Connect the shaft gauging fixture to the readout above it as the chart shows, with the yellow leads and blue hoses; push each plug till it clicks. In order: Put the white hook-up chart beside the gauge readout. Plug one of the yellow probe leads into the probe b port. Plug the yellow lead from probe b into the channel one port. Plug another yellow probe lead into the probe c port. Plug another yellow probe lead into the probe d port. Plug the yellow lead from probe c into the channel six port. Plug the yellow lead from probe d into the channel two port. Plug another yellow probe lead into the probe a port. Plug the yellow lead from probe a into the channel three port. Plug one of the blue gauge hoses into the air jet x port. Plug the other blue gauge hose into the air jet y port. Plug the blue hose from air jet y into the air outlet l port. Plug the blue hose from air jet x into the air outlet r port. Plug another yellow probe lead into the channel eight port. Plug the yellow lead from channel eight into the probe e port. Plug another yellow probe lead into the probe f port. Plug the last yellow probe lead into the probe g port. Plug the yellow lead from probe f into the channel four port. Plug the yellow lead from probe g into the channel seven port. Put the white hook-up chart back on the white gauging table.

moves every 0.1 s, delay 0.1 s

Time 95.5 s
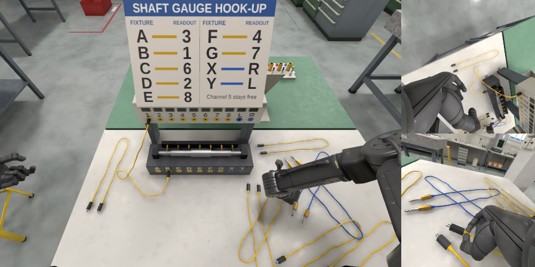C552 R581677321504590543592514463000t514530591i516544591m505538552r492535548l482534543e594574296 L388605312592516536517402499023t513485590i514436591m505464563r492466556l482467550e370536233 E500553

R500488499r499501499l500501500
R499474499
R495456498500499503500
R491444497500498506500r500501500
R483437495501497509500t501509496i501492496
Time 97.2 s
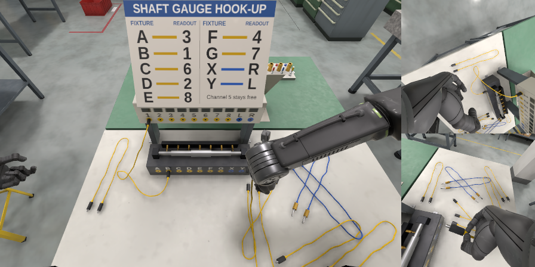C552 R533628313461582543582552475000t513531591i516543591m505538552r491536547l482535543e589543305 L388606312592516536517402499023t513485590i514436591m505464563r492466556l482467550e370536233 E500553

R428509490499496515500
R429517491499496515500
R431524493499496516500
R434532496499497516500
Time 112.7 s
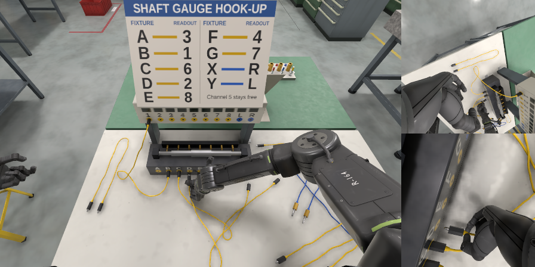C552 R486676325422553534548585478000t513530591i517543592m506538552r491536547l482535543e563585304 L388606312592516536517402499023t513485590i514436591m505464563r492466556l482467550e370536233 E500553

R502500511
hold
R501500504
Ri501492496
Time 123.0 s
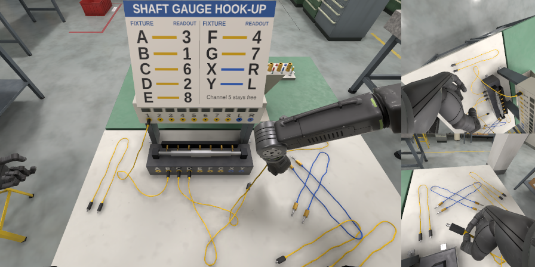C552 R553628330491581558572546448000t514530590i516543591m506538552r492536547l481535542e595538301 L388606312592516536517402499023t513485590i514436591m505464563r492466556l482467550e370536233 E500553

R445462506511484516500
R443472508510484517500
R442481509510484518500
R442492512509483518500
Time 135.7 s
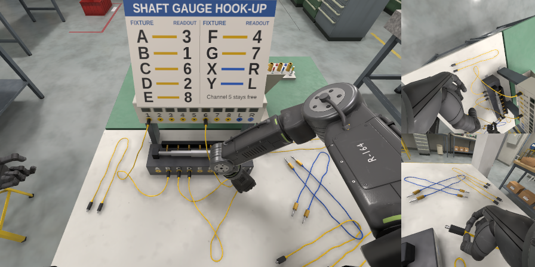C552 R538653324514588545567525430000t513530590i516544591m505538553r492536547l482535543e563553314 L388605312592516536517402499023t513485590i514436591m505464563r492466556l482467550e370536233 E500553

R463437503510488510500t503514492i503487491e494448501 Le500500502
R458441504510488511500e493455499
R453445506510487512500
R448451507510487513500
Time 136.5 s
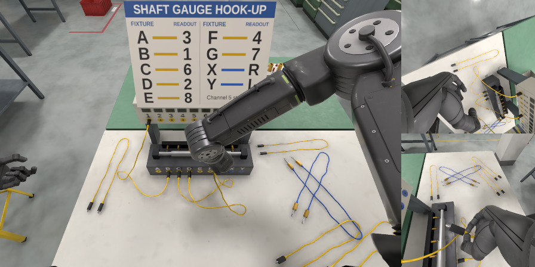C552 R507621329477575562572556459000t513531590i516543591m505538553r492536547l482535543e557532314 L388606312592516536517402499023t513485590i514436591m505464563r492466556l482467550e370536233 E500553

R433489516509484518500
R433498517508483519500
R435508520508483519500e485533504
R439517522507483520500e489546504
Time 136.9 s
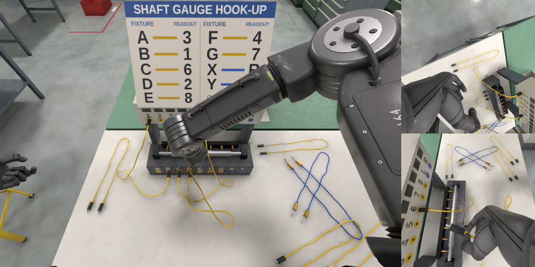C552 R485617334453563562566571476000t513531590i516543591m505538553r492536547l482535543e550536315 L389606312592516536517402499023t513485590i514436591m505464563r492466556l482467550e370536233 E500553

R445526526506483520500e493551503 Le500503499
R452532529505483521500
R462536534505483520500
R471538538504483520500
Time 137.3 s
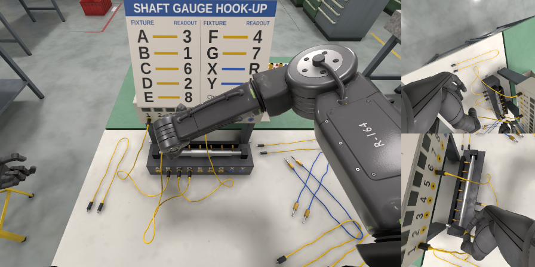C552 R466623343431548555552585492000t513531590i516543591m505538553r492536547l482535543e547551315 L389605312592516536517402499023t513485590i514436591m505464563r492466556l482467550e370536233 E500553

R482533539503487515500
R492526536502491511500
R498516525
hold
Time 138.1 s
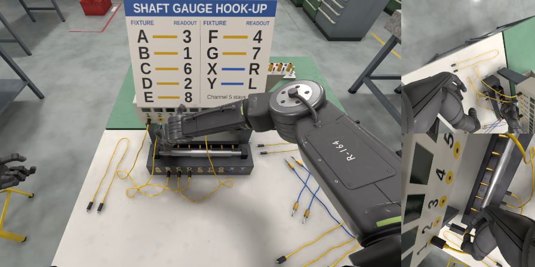C552 R459634357417533545537593501000t513531590i516543591m505538553r492536547l482535543e546561314 L389605312592516536517402499023t513485590i514436591m505464563r492466556l482467550e370536233 E500553

hold
hold
hold
hold
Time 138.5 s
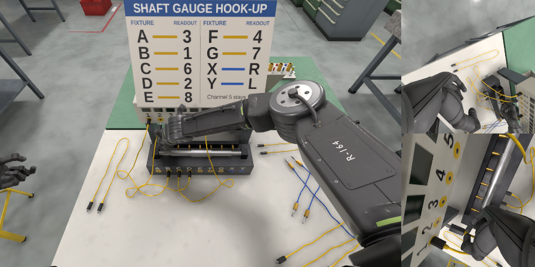C552 R459635357417533545537593501000t513530591i516544592m505537552r492537547l482535543e546561314 L389605312592516536517402499023t513485590i514436591m505464563r492466556l482467550e370536233 E500553

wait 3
R500500502
R499499505
R499499508
R499499509e496505498
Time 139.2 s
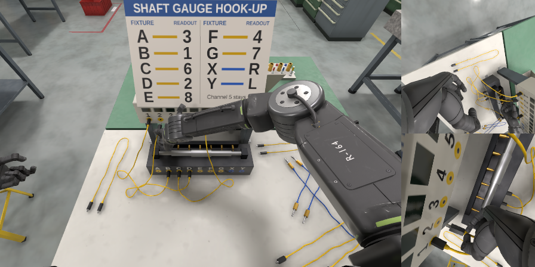C552 R458635358417533545537593501000t513530591i516544592m505537552r492537547l482535543e544561314 L389605312592516536517402499023t513485590i514436591m505464563r492466556l482467550e370536233 E500553

R500499510e497508498
R501499510e498509498
R502500507
R502499504
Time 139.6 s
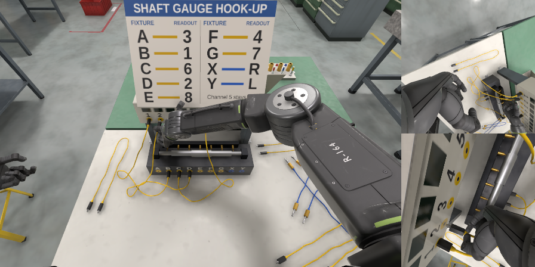C552 R458635361417533545537593501000t513530591i516544592m505537552r492537547l482535543e544563313 L389605312592516536517402499023t513485590i514436591m505464563r492466556l482467550e370536233 E500553

hold
Ri502493495
Rt503509496i502491495
Rt503511495i502490494
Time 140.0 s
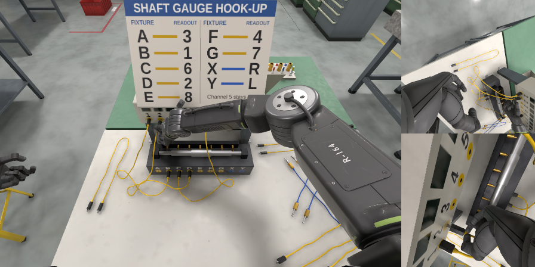C552 R458634362417533545537593501000t513530591i516544592m505537552r492537547l482535543e544563313 L389605312592516536517402499023t513485590i514436591m505464563r492466556l482467550e370536233 E500553

Rt503512494i502489493
Rt504513493i503488492
Rt504515492i503487491
hold
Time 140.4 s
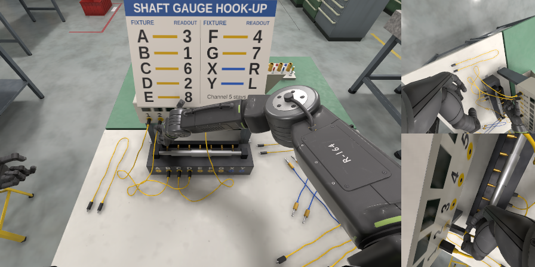C552 R458634362417533545537593501000t513531591i516544592m505537552r492537547l482535543e544563313 L389605312592516536517402499023t513485590i514436591m505464563r492466556l482467550e370536233 E500553

hold
R502498500
R503497500
R504495500
R505492500
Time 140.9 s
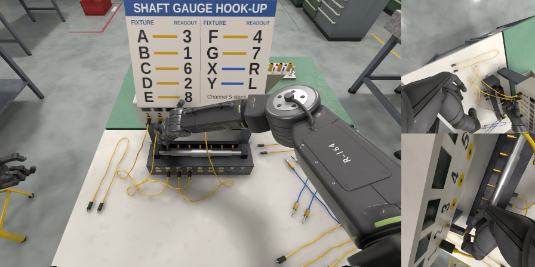C552 R458634362417533545537593501000t513531591i516544592m505537552r492537547l482535543e544563313 L389605312592516536517402499023t513485590i514436591m505464563r492466556l482467550e370536233 E500553

R506491500
R506491501
R505494504
R503496508
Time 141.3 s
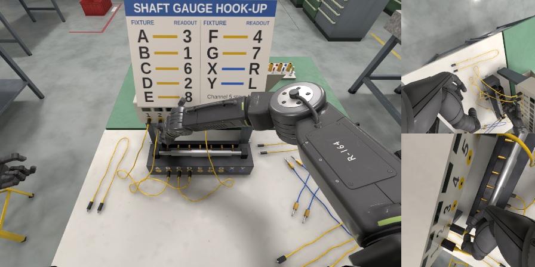C552 R460632362417533545537593501000t513531591i516544592m505537552r492537547l482535543e546561314 L389605312592516536517402499023t513485590i514436591m505464563r492466556l482467550e370536233 E500553

R502497510
R502498511
hold
hold
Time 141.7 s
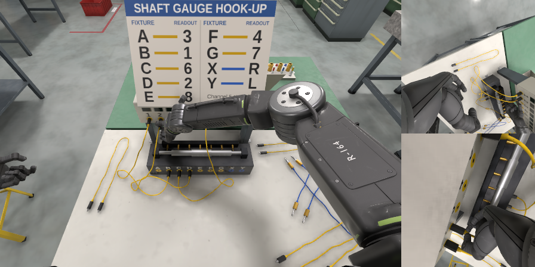C552 R460632365417533544537593501000t512531591i516545593m505537552r492537547l482535543e545561315 L389605313592516536517402499023t513485590i514436591m505464563r492466556l482467550e370536234 E500553

hold
hold
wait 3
R502499498t504512493i503488491m500500501r500499501 L499490503500500502500
R502499491t502501498i500500497m500499505r500498503l500500501 L496482505501500505500
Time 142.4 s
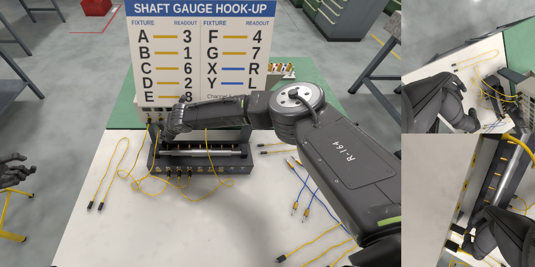C552 R460632365417533545537593501000t513531591i516545593m505537552r492536547l482535543e545561315 L389605313592516536518402499023t513485590i514436591m505464563r492466556l482467550e370536234 E500553

R501499482t501489500i498514499m500498507r500498506l500499504 L490484507503500511500
R503499473t500485501i498519499m500500506l501498506 L484494508505501517500
R511494467t499484501i497519500m500500503 L479506508507501521500
R522488466501499502500t500490501i499509500m500501504r500500502l500499503 L476513509508501523500
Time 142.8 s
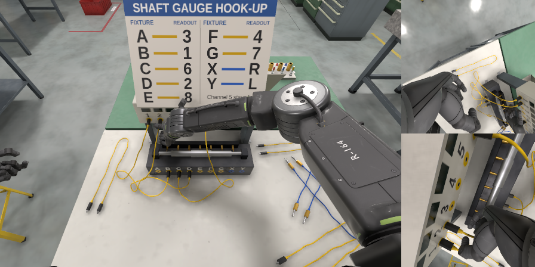C552 R460631357417533545537593501018t513518591i514562591m505536559r492534553l482533548e549560313 L384603314589528536532405495023t513485590i514436591m505464563r492466556l482467550e371533231 E500553

R536480468503499507500t500496499r500500502 L475518511509502524500
R547474470505498514500l500500501 L476519514509503525500
R554470472507497519500r500500502 L478518516510504525500
R557468474508496523500 L479516517511504524500
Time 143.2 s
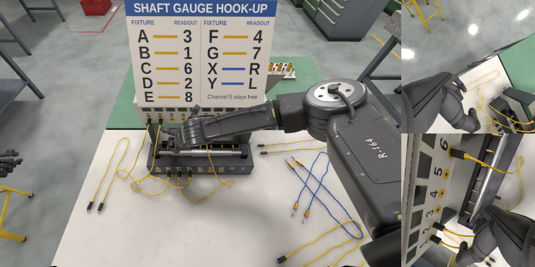C552 R473624348414522545527596505024t513514590i513564591m505537562r492534555l482533550e569560312 L376609319581546537554417485023t513485590i514436591m505464563r492466556l482467550e371534233 E500553

R559468475509496524500 L480515517512505524500
R560469476510496525500 L481513518512506523500
R561470477510495524500 L483511519512507523500
R564472479510494524500 L486509520513508522500
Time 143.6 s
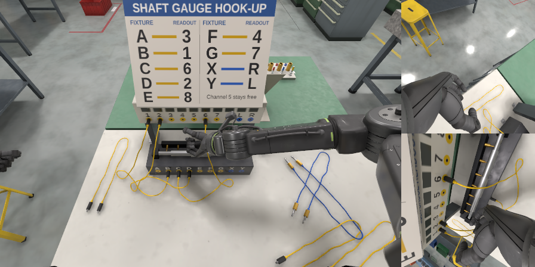C552 R490614341410495543502599515024t513514590i513564591m505537562r492534555l482533550e595567299 L368614325570560539571436471023t513485590i514436591m505464563r492466556l482467550e370537236 E500553

R566473480510494523500 L489508521513509521500
R569475480509494522500 L491506521513510521500
R570477480509494520500 L495504521513511520500
R571479480508494518500 L497502521514512520500
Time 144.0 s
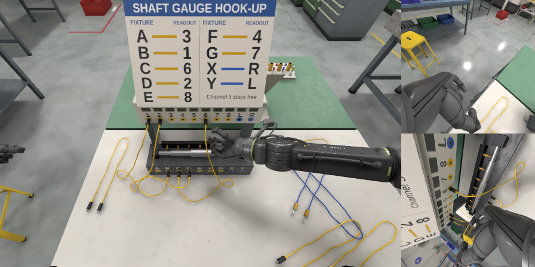C552 R510605335412470536478595524024t513514590i513564591m505537562r492534555l482533550e613570277 L364617332559569541579458456023t513485590i514436591m505464563r492466556l482467550e369540239 E500553

R572480480507494515500e533490437 L500502521514513519500
R573482480505495513500e527479446 L502501521514514518500
R573483480504496510500 L506500521513515517500
R573485481503497508500 L508500520513516517500
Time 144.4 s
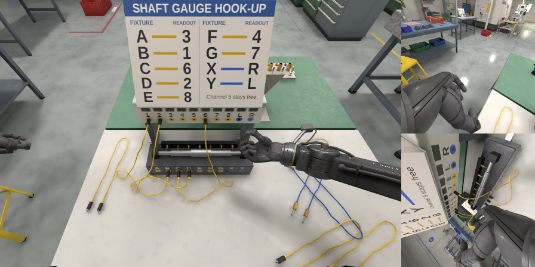C552 R532599329415456529464589527024t513514590i513564591m505537562r492534555l482533550e623565259 L364617339551574543577482440023t513485590i514436591m505464563r492466556l482467550e369544242 E500553

R574487481501498504500 L511499519512516516500
R575490481500498501500 L512499518512517516500
R575492481498499497500 L516498517512517515500
R575495480496500494500 L518498516512518515500
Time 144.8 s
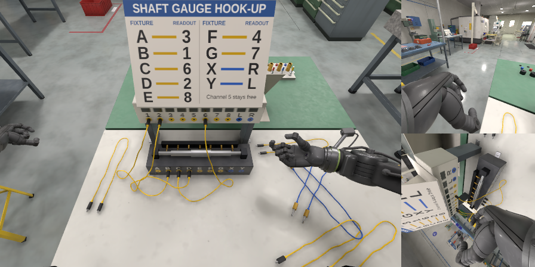C552 R555595323415455528461588526024t513514590i513564591m505537562r492534555l482533550e627554246 L368618346546577544566503425023t513485590i514436591m505464563r492466556l482467550e369548244 E500553

R575498480495502490500 L521499515512519514500
R575501480493502487500 L522499514512519514500
R574503481492503483500 L524500511511520513500
R571506482491503480500 L525501509510521512500
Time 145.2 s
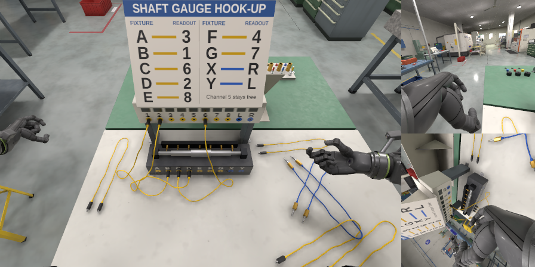C552 R577596317411468532474594521024t513514590i513564591m505537562r492534555l482533550e628543237 L374617350543579545548522415023t513485590i514436591m505464563r492466556l482467550e369552246 E500553

R567508483490503478500 L527502507509522512500
R561511484490502477500 L528503506508522511500
R555512486490501477500 L529505504508522511500
R548514488490501478500 L529506502507523511500
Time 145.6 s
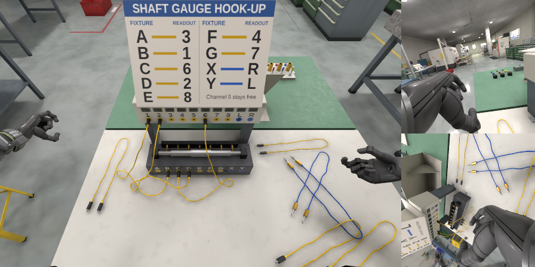C552 R597600313407493536497599511024t513514590i513564591m505537562r492534555l482533550e627535233 L383618353543580542523535409023t513485590i514436591m505464563r492466556l482467550e370555249 E500553

R540514491491500480500 L530507499507523511500
R531514493493500484500 L530508497506523510500
R519510495495500490500 L529508495506523510500
R510506497 L529509495506524510500
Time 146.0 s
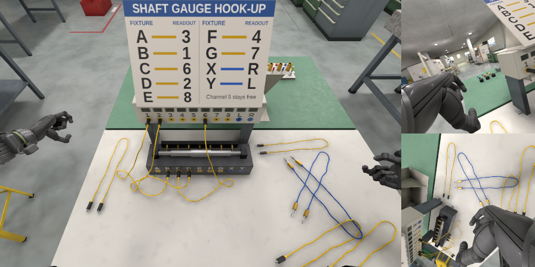C552 R607605310408514536515599502024t513514590i513564591m505537562r492534555l482533550e626533233 L392621353543582537496543410023t513485590i514436591m505464563r492466556l482467550e370558252 E500553

L528511492505524510500
L527512490504524510500
L525514487503524509500
L524514486502525509500
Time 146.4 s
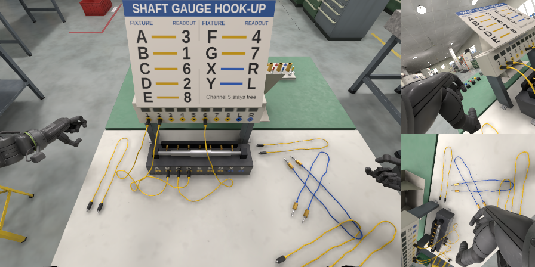C552 R608606310408516536517599501024t513514590i513564591m505537562r492534555l482533550e626533233 L401625350543585530468546417023t513485590i514436591m505464563r492466556l482467550e371561255 E500553

L523516484502525509500e504504514
L521516483501525509500
L519517482501524510500
L517518481500524510500
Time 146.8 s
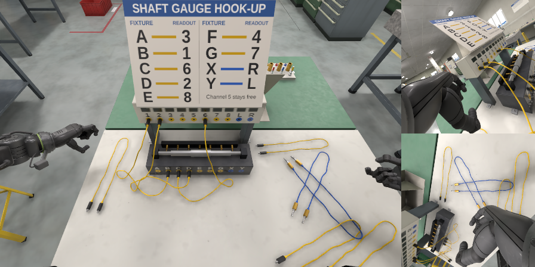C552 R608606310408516536517599501024t513514590i513564591m505537562r492534555l482533550e626533233 L408630345541589521443543430023t513485590i514436591m505464563r492466556l482467550e373562259 E500553

L515519479499525510500
L513519478499525509500
L510520477498525509500
L507520477497524509500
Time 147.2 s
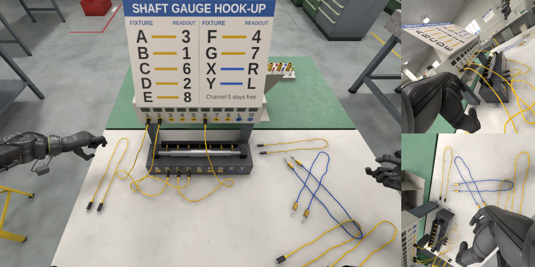C552 R608606310408516536517599501024t513514590i513564591m505537562r492534555l482533550e626533233 L412636338535593510422535448023t513485590i514436591m505464563r492466556l482467550e374563263 E500553

L504521476497524510500
L502520476496524510500
L500521476496524510500
L497521476495524510500
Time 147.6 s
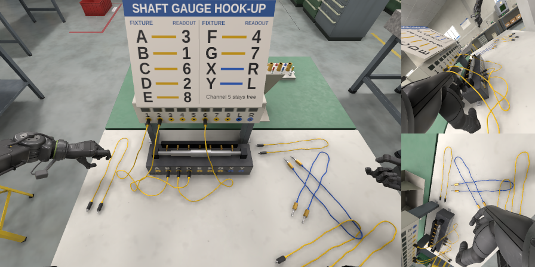C552 R608606310408516536517599501024t513514590i513564591m505537562r492534555l482533550e626533233 L413643330526596499408525469023t513485590i514436591m505464563r492466556l482467550e376565266 E500553

L495522476495524510500
L491522476494524511500
L489522476494523511500
L487523477493523511500e510505518
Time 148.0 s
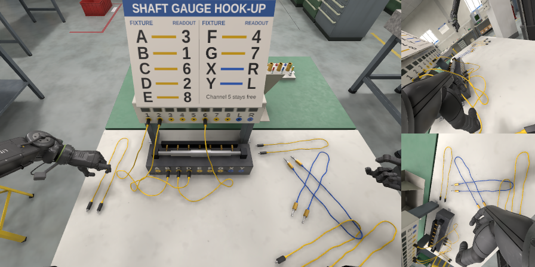C552 R608606310408516536517599501024t513514590i513564591m505537562r492534555l482533550e626533233 L410650323514598488401513493023t513485590i514436591m505464563r492466556l482467550e378567270 E500553

L485525478493523511500e512506520
L483528479493523511500
L483537479493521511500
L486545480493519510500
